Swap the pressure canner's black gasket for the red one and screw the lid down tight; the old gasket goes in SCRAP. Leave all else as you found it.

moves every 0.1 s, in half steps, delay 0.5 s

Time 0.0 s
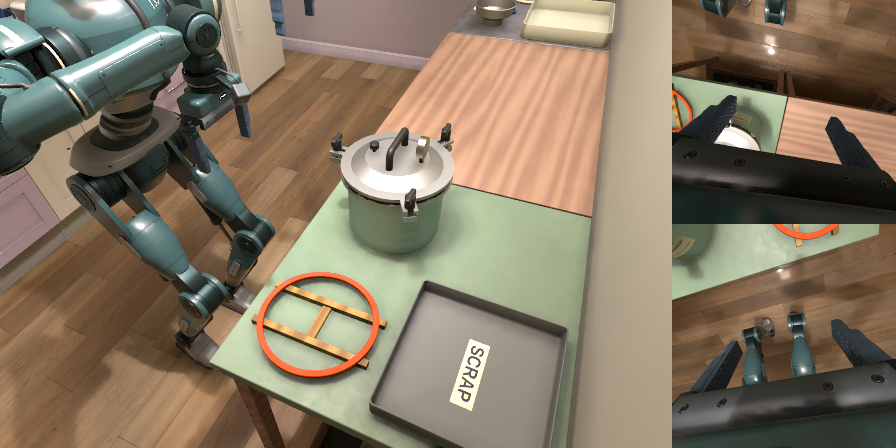C545 R445617417500600501454501411110e391571365 L473592500500600499547500588110e452534572

hold
B504500500
B514500501
B528500503
B542500504
B553501505
B560501506
B562501506
B561500506
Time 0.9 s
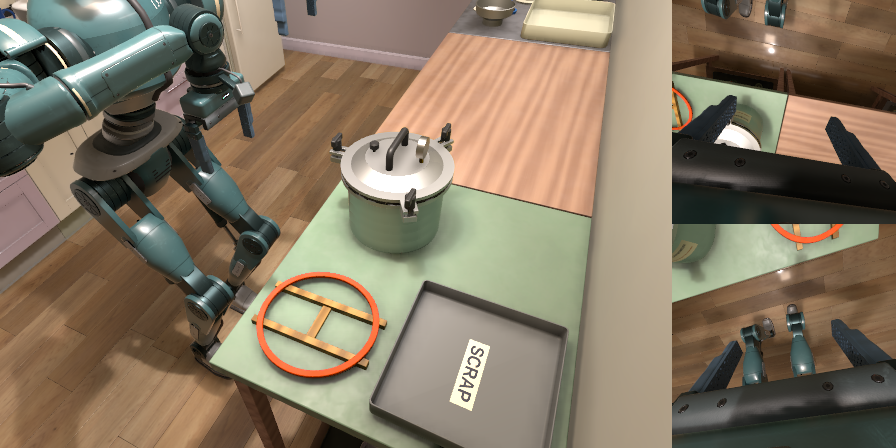C545 R450617415500600501454501411110e397571363 L477592498501600499546500589110e457534570

B556500506
B549500505
B538501504
B525501502
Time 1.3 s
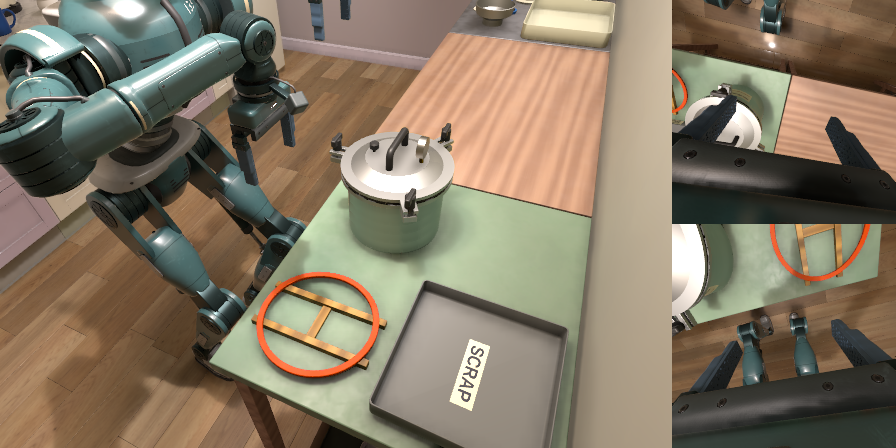C545 R474617405500600501456501410110e421571352 L500592489500600499545500589110e478534560

B510500501
hold
hold
hold
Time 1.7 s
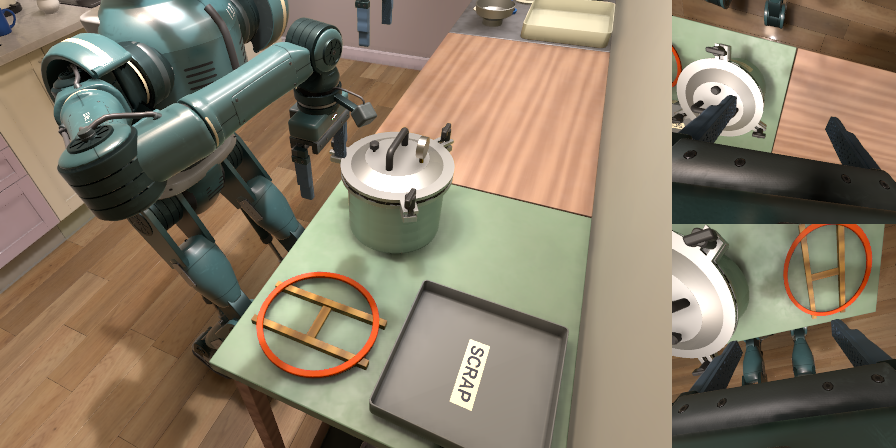C545 R494618397500600501457501410110e442571343 L519592481500600500544500590110e496534552

hold
hold
hold
hold
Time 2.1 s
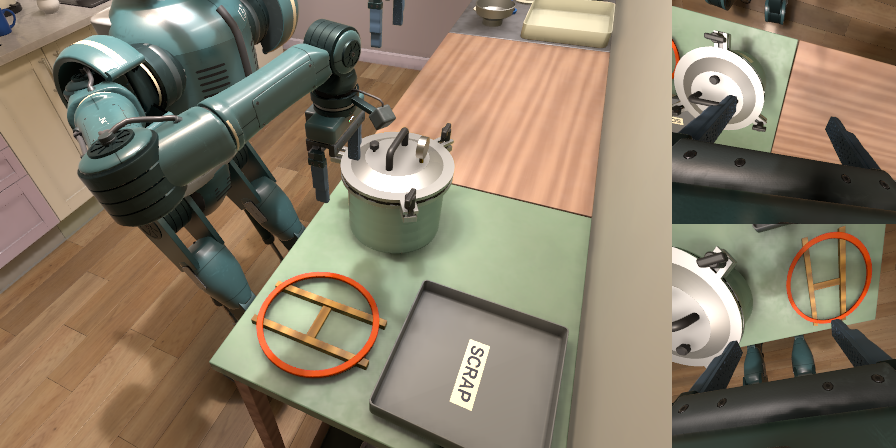C545 R496617396500600501457501410110e444571342 L521592480500600499543500590110e498534551

L502500502
L502498506
L505498512498502500500
L507496518496504498500e487504517
L509496524496504498500e481504523
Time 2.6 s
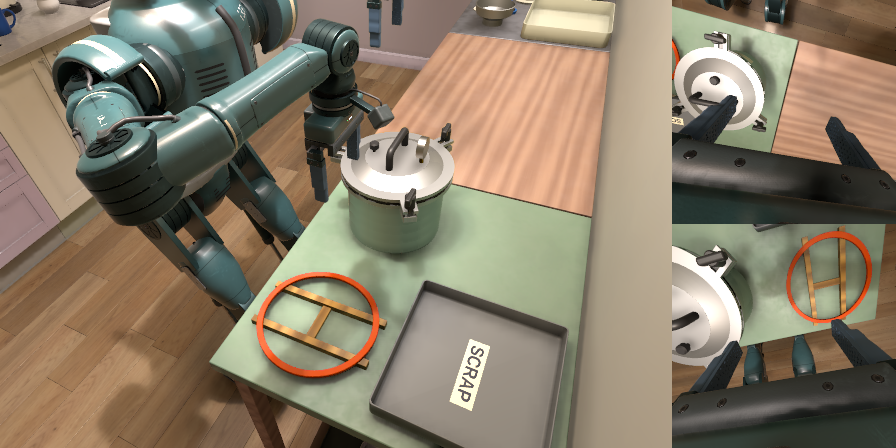C545 R496617396500600501457501410110e444571342 L521592480500600499543500590110e498534551

L509494528496504498500e480510529
L512496535494506498500e480516535
L512496539492510498500e476520539
L510498543490512499500e476526543
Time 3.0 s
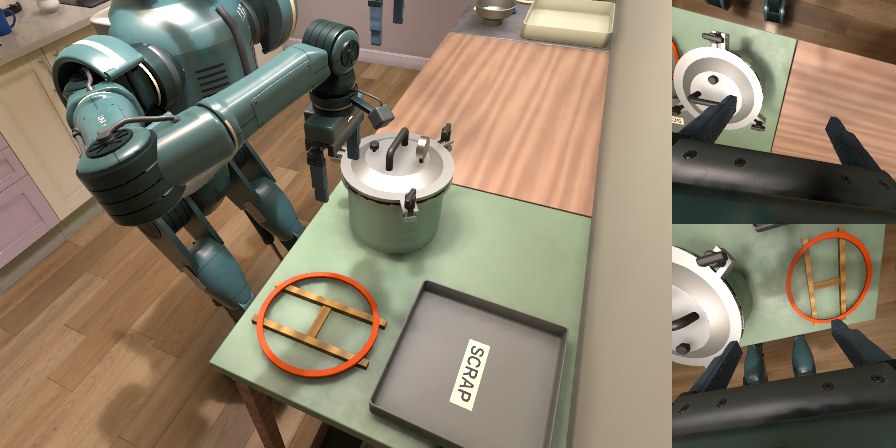C545 R496617396500600501457501410110e444571342 L522592482501600498545501589110e497535554

L510502545490512499500e476532545
L508506542488514497500e476538545
L506510540486520497500e476546545
L502512536484524499500e480552543
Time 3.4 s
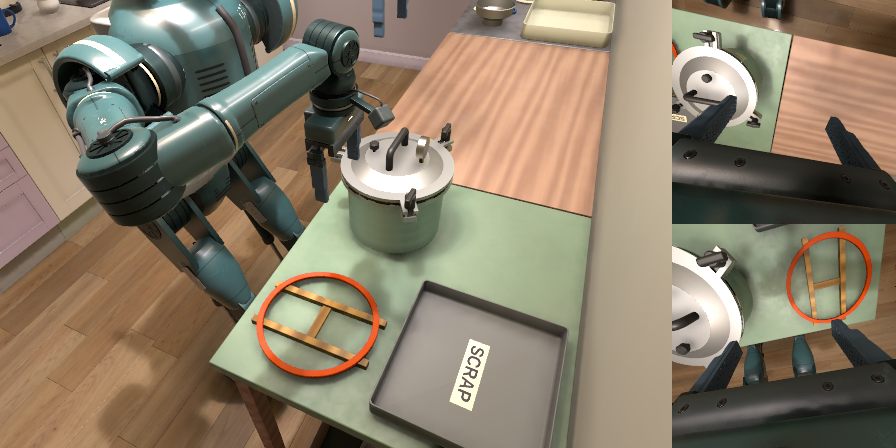C545 R496617396500600501457501410110e444571342 L524591489502600493549505587110e492538561

L500518532484526499500e484560539
L499522522482530497500e488564535
L495526512482536495500e494570532
L492528502480542495500e503572524
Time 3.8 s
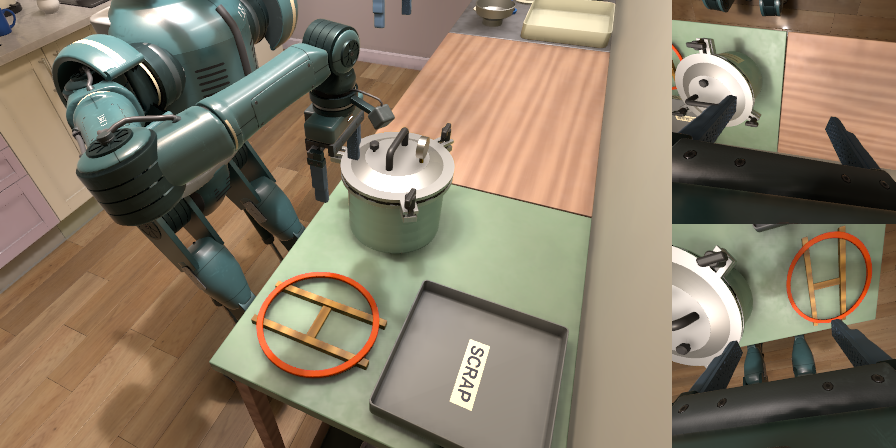C545 R496617396500600501457501410110e444571342 L526592498502599483559512580110e487547571

L490532491480546493500e511576517
L489532479480550491500e520574507
L486530467481554489500e530572498
L484526455479560487500e541568488
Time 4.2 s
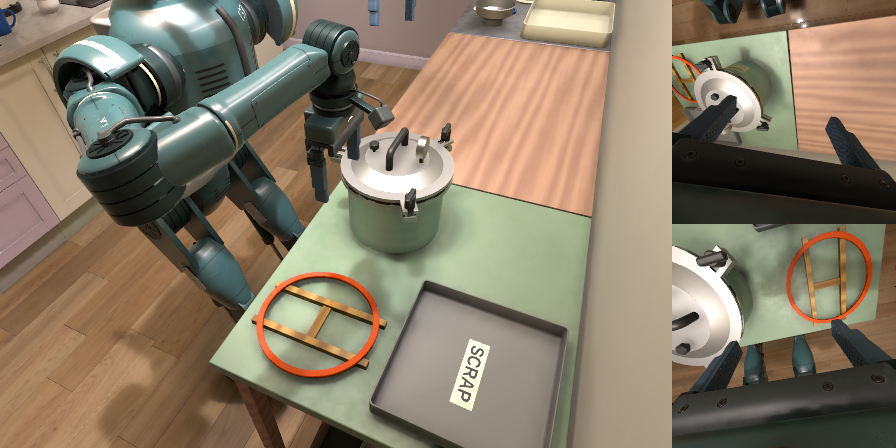C545 R496617396500600501457501410110e444571342 L526596503499595470576521562110e485561579

L481522447481564485500e547566480
Re500496502 L477518441483566483500e554556469
L473514437483568479500e558544459
L469510432485574475500e563532453
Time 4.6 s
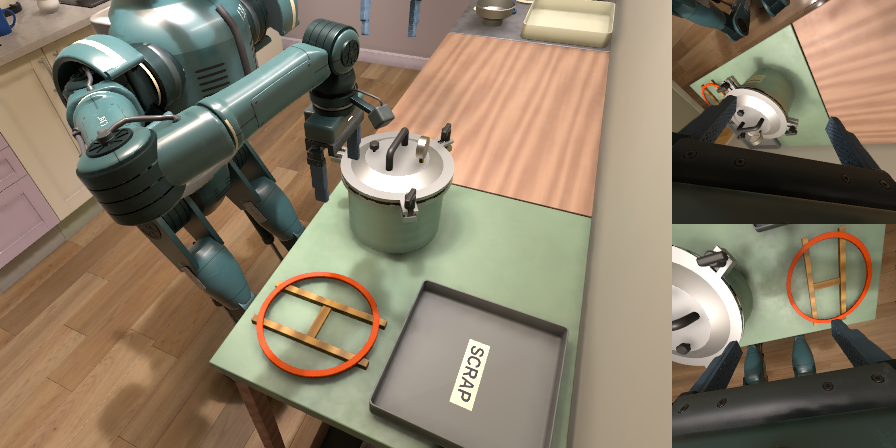C545 R496617396500600501457501410110e444571342 L523602499491590458594522526110e488577581

L467508434487572475500e561518449
L465504438489570473500e559504443
L465504442493572472500e559496441
L465502448495570472500e555486437
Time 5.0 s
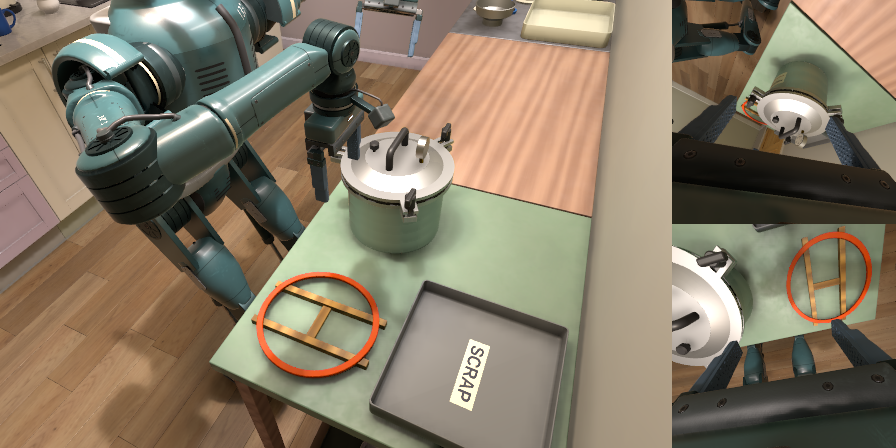C545 R496617396500600501457500410110e444571342 L519606487480586453597509477110e499589575

L464504454499568472500e551476437
L466504460501564472500e543464442
L472504468503560472500e537462444
L475504475505558474500e529458447
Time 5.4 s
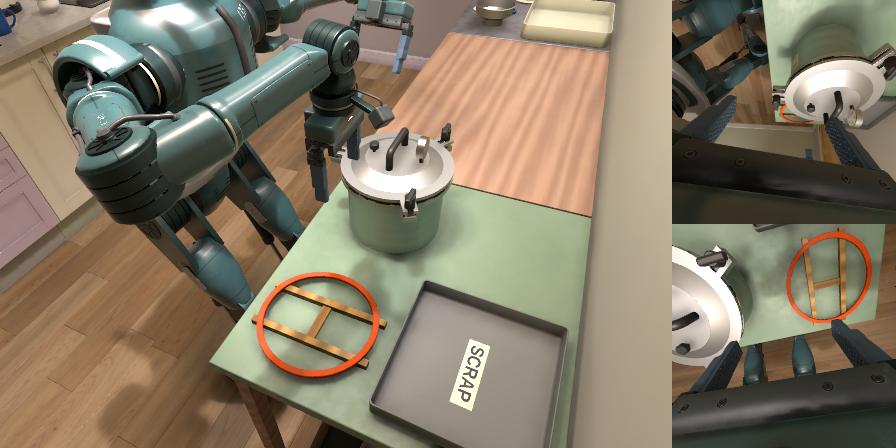C545 R496617396500600501457501410110e444571342 L510608472473588461565487425110e513591563

L479508481507554476500e523454449
L483506485509550476500e518454453
L484506491509544478500e512454459
L488506493511538481500e510458462
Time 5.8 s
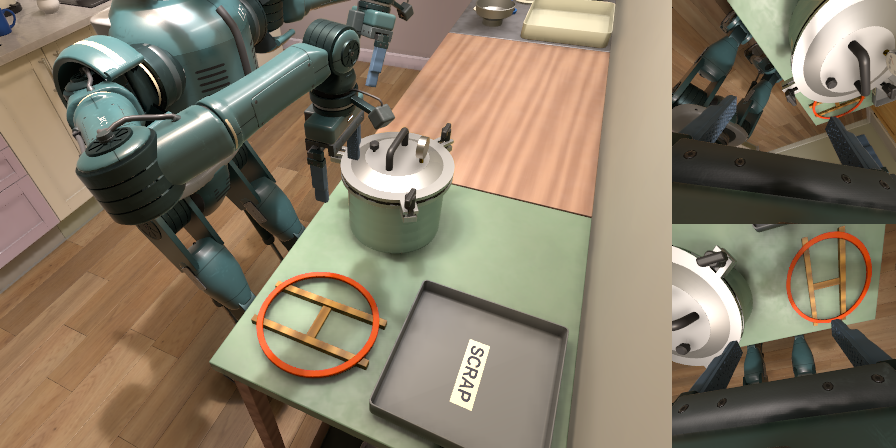C545 R496617396500600501457501410110e444570342 L504608465477594473526480406110e522585550

L494504496511534483500e506460466
L496504498509528484500e501464472
L498502500509522488500e501470482
L500502502507518490500
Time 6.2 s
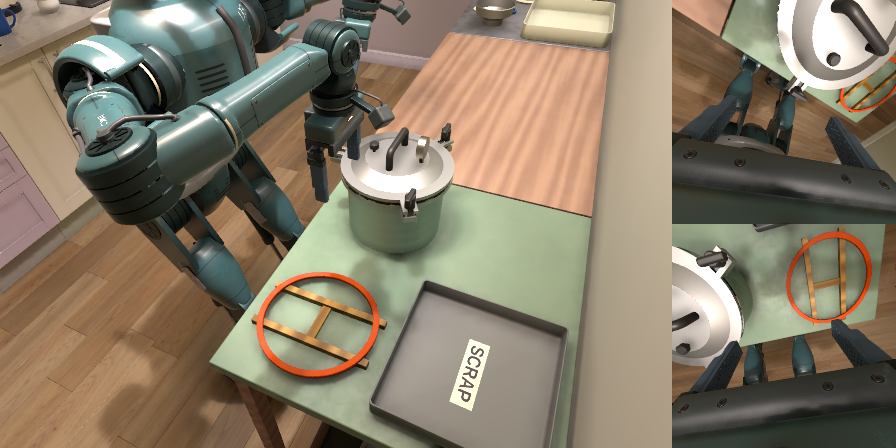C545 R496617396500600501457501410110e444571342 L500610462486598487486485402110e526575539

L500502500506514492500e501482488
L500502500504508494500
L500500500502504498500
hold
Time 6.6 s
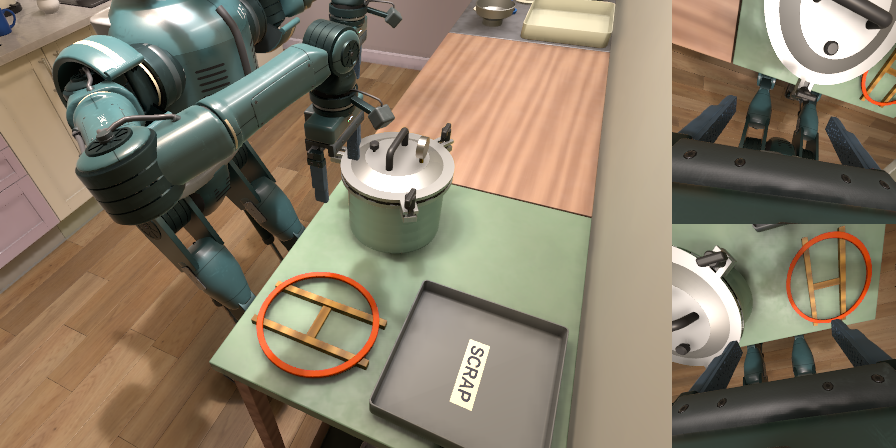C545 R496617396500600501457501410110e444571342 L499611461496600497464496407110e527567533

hold
hold
R506500500500522500496 L496504492500500500490
R514502503500548500489 L493508484500500500476
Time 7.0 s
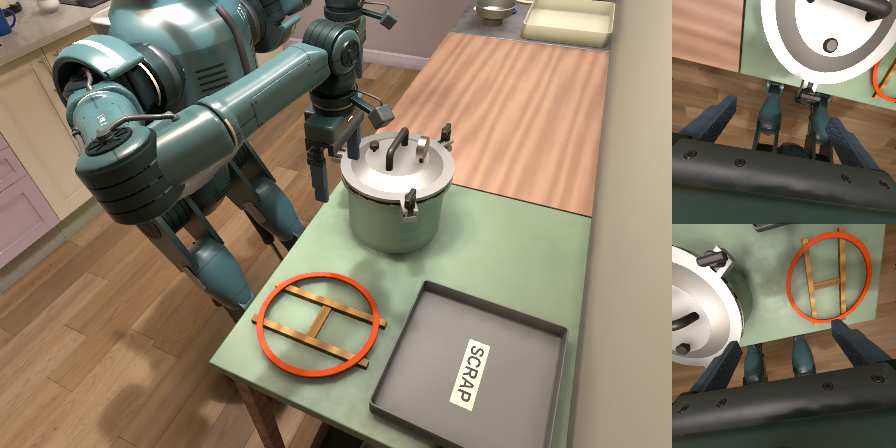C545 R496617396500600501457501410110e444571342 L499611461500600500457500410110e527565531

R524504505500574500500 L491512478
R528504507500592500492 L489512477498500500472
R530504508500600500500 L487512477
R530504506500602500494 L489512475500500500476
R532504506500602500500 L489514475e504494470
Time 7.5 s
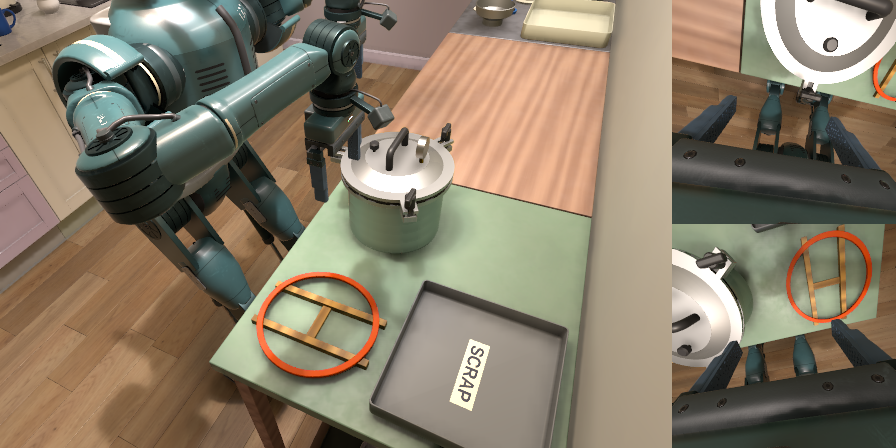C545 R497617396500600501447501415105e445571343 L499612460500600500457500410106e528565529

R532504506500602498493 L489518475500500500485
R530504508498602498500e515482517 L491532480
R530502508500604500493 L493546484
R532502506500604500500 L494546492
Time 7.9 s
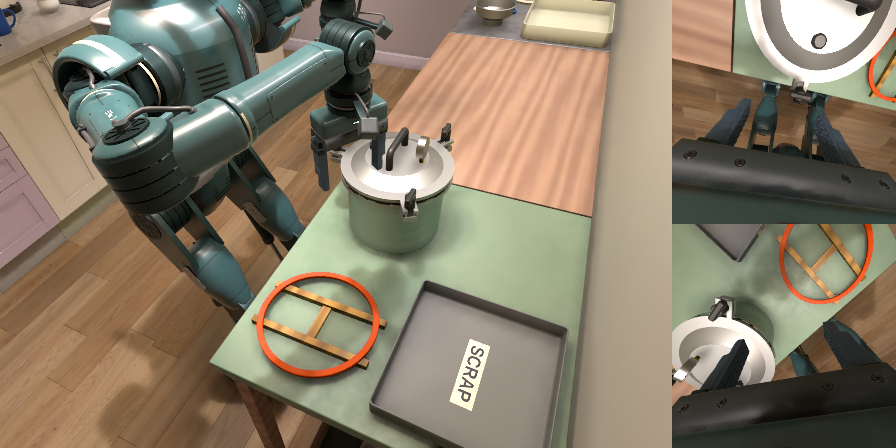C545 R503618398499600501406500466088e449569346 L496615456500600500457500410069e529565523

R530504506500602500493 L498536498
R530504508500602498500 L500520500
R530504508500602498493
R530504506500602500500
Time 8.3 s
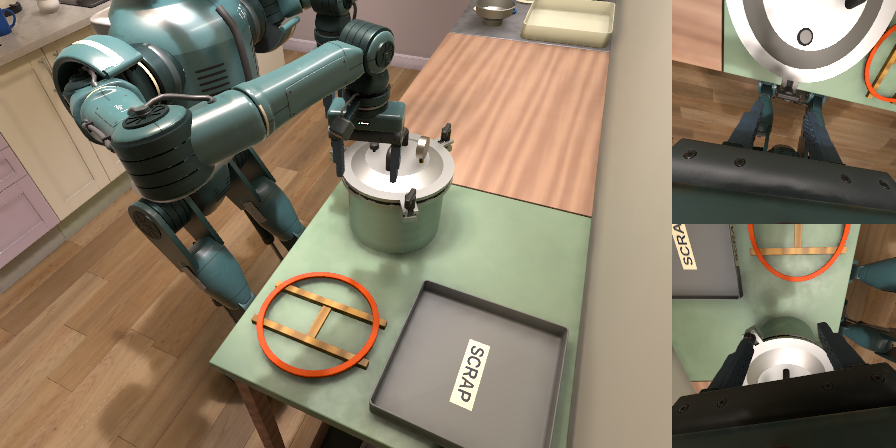C545 R510619399500600500408500540075e453567350 L494620451500600500457500410050e530567517

R530504506500602500493
R532504506498604500500e519488525
R530504506498602500495e519484527
R528506505500602498500
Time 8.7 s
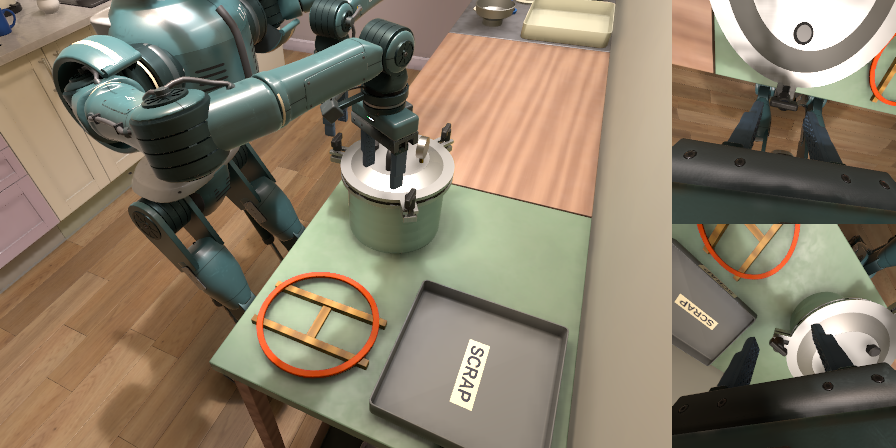C545 R517620400500600501471499596058e457565354 L494626450500600500457500410050e531569516

R522512505500602498500
R514520503500602498500
R508524502500598500500
R504524502500582500500
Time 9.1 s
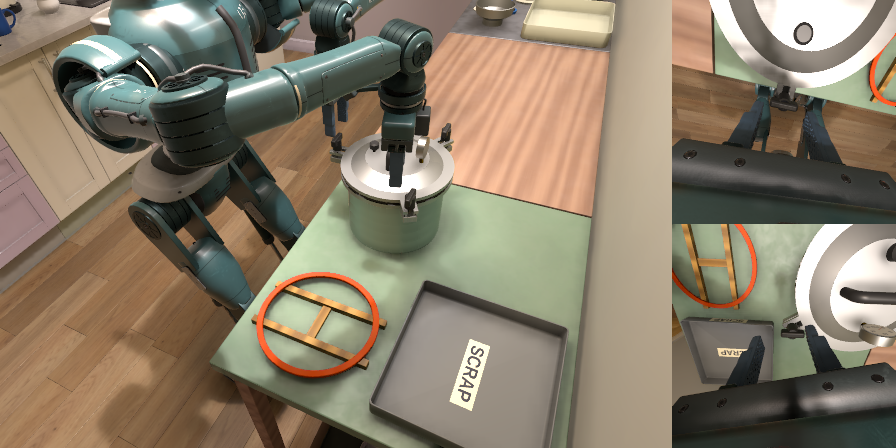C545 R523621401499600500536500593047e462563359 L494626450500600500457500410050e531569516

R500520500500560500500
R500512498500534500500
R500502500500512500500
hold
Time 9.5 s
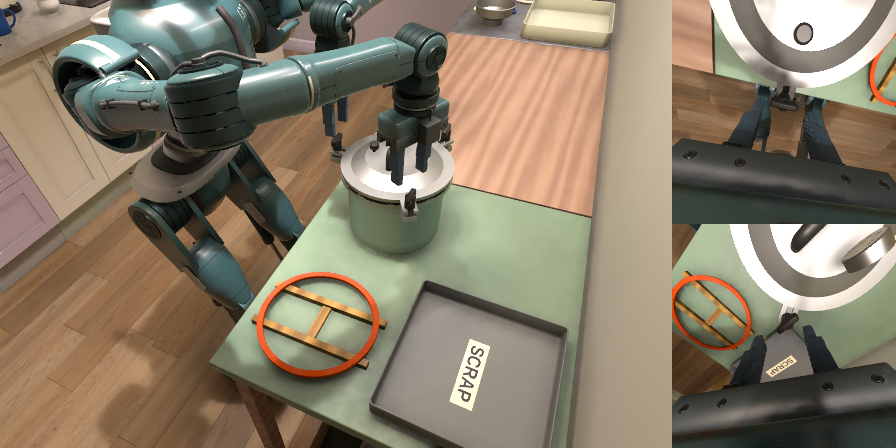C545 R527624402500600500590500544046e464563362 L494626450500600500457500410050e531569516

hold
hold
hold
R502514500 L498510500500500498500
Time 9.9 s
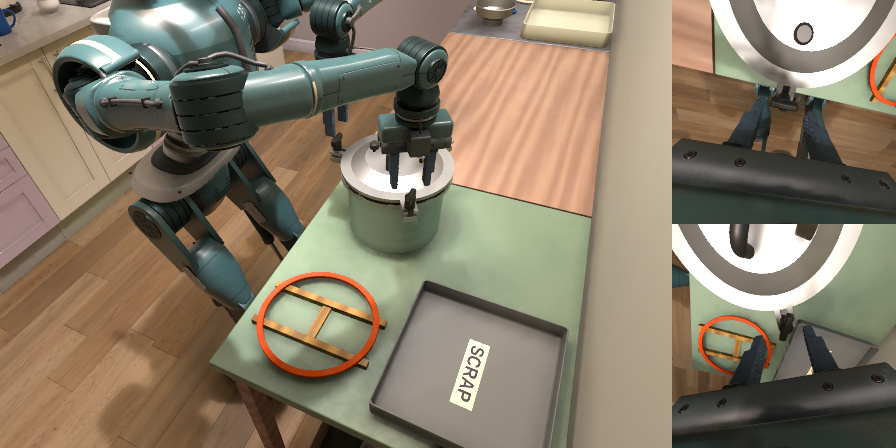C545 R527628402500600500600500508046e464563362 L494626450500600500457500410050e531569516

R502528500 L498524500
R502544500500498500500 L500538500
R502552500 L500544500
R502556500 L500538500
R502552500 L500528500
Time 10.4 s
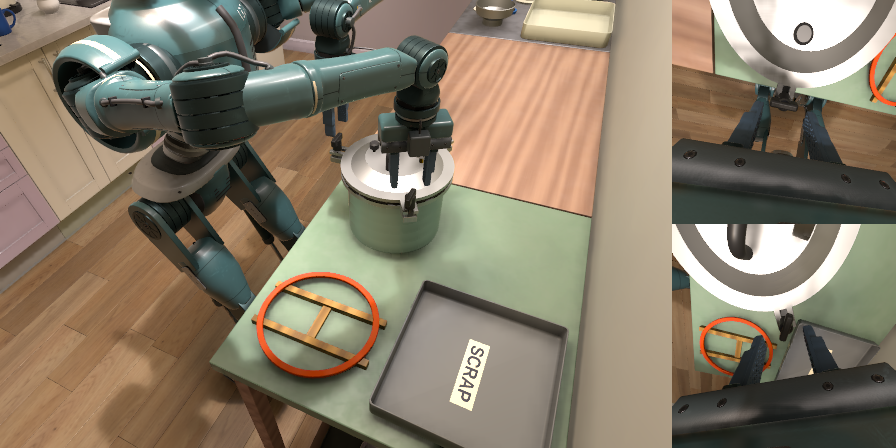C545 R527628403500600500600500508046e464564362 L494627450500600500457500410050e531570516

R500544500 L500516500
R500534500
R500516500
R500504500
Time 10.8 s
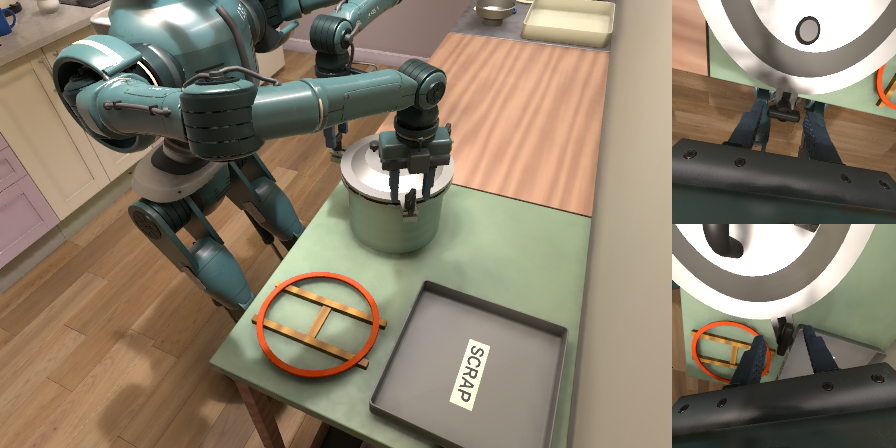C545 R528640403500600500600500509046e466569362 L494636450500600500457500410050e531574515

R500500500
R500500500500500500460 L500498500500500500478
R500500500500500500460
R500500500500500500460 L500500500
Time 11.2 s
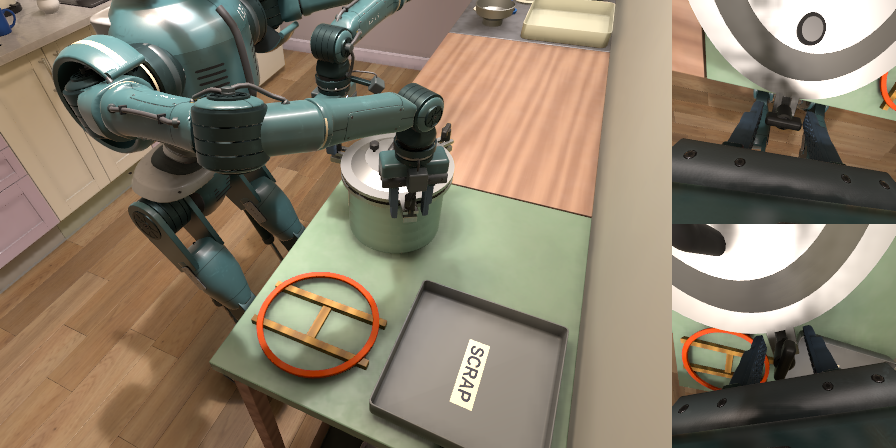C545 R528646403500600500600500509046e467572362 L494637450500600500457500410050e532575515

R500500500500500500464
hold
hold
hold
hold
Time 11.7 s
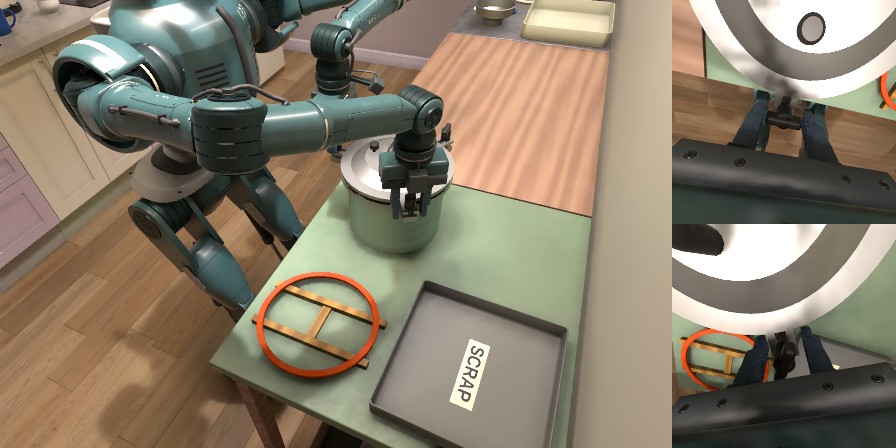C545 R528646403500600500600500509032e467572362 L494637450500600500457500410039e532575515

L500500500500454500500e498490498
L500500500500408500500
L500500500500388500500
L500500500500386500500
L500500500500386500500e498490500
L500500498500386500500
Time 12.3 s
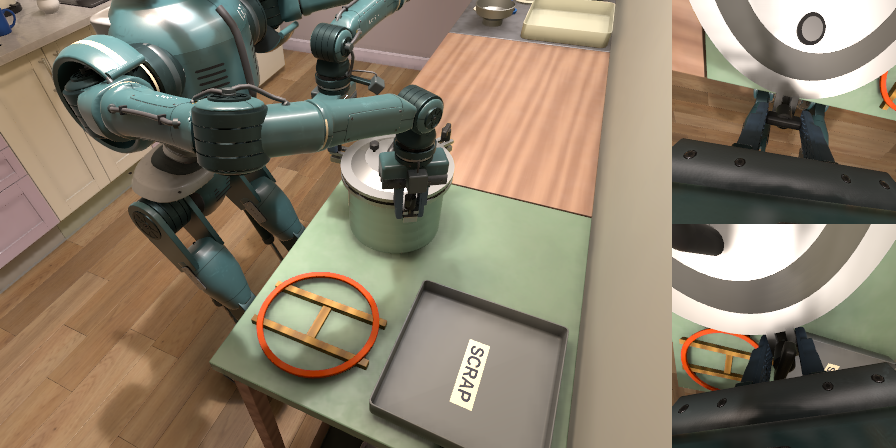C545 R528646403500600500600500509029e467572362 L494637450500600500468500405038e532575515

L500500498500388498500
L500500498500388498500
L500500498500386498500e498486496
L502500498500388498500
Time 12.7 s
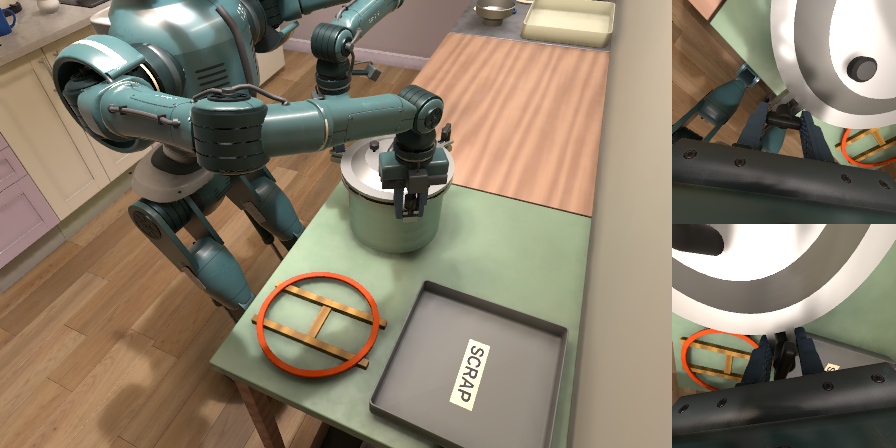C545 R528646403500600500600500509029e467572362 L494637450500600500539500408038e531573515

L502500496500404498500
L502500496500424498513
L502500496500454498500
hold
